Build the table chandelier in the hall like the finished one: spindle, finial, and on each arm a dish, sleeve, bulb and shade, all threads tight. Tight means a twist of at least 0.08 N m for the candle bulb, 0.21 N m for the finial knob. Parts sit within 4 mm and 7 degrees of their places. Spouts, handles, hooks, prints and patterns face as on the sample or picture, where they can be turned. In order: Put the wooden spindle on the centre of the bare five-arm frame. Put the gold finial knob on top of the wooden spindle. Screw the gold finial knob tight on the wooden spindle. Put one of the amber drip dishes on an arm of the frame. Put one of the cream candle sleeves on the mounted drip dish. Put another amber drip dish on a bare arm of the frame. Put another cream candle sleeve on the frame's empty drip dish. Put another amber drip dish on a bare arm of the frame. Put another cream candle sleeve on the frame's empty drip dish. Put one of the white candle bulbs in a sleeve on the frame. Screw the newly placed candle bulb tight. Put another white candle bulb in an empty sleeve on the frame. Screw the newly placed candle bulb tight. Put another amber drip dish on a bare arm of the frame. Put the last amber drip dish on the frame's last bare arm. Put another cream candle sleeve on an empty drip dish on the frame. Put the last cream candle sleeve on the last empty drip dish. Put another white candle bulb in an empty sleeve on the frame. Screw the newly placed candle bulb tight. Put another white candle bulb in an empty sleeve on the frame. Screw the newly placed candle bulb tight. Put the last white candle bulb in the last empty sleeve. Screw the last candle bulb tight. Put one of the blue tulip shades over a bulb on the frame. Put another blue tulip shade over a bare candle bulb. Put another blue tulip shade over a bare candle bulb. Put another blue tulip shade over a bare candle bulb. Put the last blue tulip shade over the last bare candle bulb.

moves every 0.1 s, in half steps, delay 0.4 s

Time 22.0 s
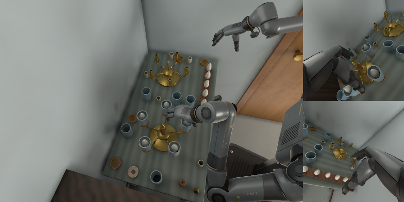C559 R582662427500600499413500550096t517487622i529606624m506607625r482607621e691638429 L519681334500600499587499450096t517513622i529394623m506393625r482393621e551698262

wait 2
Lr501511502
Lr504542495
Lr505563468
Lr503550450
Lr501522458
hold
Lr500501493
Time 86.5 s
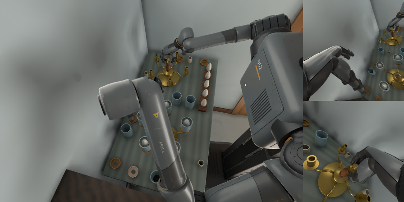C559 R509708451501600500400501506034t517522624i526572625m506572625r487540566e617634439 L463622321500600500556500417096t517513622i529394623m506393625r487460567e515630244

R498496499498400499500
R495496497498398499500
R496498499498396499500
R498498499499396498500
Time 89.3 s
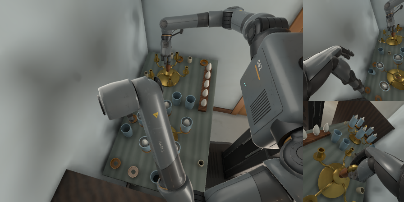C559 R508708451501600500465501406018t515529624i525565625m506562624r487540562e594632445 L463622321500600500556500417096t517513622i529394623m506393625r487460567e515630244

R504502499501580502500i499487496m500493497r500501498e555506482
R501502498501576502500e551544467
R501500498502578501500
R501500498502580501500r500502499
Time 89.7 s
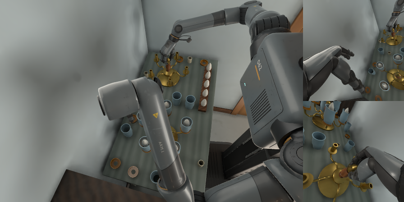C559 R508707452501600500408501462018t516529624i525566625m506563624r487540558e610626445 L463622321500600500556500417096t517513622i529394623m506393625r487460567e515630244

R501500498502588499500
R501500498502594499500
R501500498502598499500
R501500498502600499500
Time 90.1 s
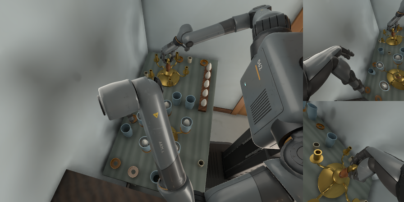C559 R509707452500600499401500512018t516529624i525565625m506562624r487542557e619640435 L463622321500600500556500417096t517513622i529394623m506393625r487460567e515630244

R499500498502600499500
R499500498501598498500
R499500498501586498500e417538459
R499500498501568498500
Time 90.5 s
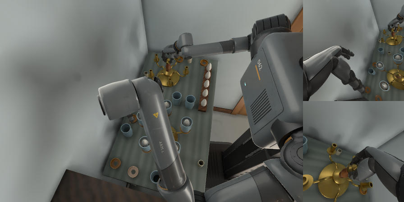C559 R509707452499600499440500580018t516529624i525565625m506562624r486543556e613661418 L463622321500600500556500417096t517513622i529394623m506393625r487460567e515630244

R499498498501538498500t505519494m500493498
hold
Rt505517495m500494498
Rt504516496i499489497m500496498
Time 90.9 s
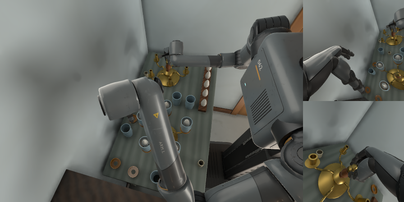C559 R509708451499600499495500600018t516529624i525565625m506562624r486543556e597670408 L463622321500600500556500417096t517513622i529394623m506393625r487460567e515630244

Rt503515496
hold
hold
hold
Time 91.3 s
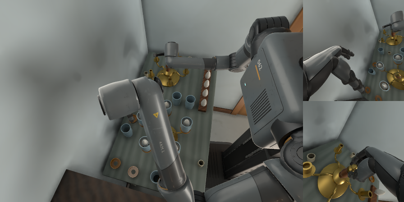C559 R509708451500600500505500600018t517529624i525565625m506562624r486543556e595671407 L463621321500600500556500417096t517513622i529394623m506393625r487460567e515630244

hold
R499498498500498500500t502508498i499494498m500498499
R499498498500496500500t500501500i500499500m500499500
R499498498500490500500t500499500i500501500m500501500
R499498498500484500500t500498500i500501500m500501500
R500500500500464500500t500498500i500501500m500502500
R500500500500442500500t500497500i500502500m500503500
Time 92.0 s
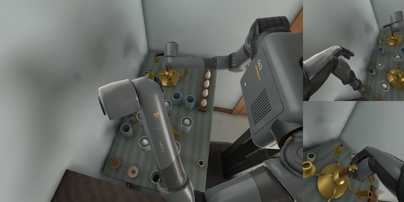C559 R509708451500600500504500600020t517528624i525566625m506563624r486543556e596671407 L463622321500600500556500417096t517513622i529394623m506393625r487460567e515630244

R500500500500418500500t500494499i501506499m500508499r500499503e575460545
R501500502500400500500i500505499m500508499r500499505
R502500501498392499500t500497500i500502500m500505500r500499505
R502498501498392501500m500501501r500499505
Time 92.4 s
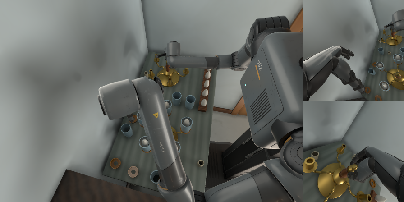C559 R508708451500600500483500599024t517526624i525568626m506565625r486543556e603668410 L463622321500600500556500417096t517513622i529394623m506393625r487460567e515630244

R501498502498398501500i500499500r500499505e534394588
R501498502498404501500r500499504
R501500502498412501500t500501500r500499503
R501500502500420500500
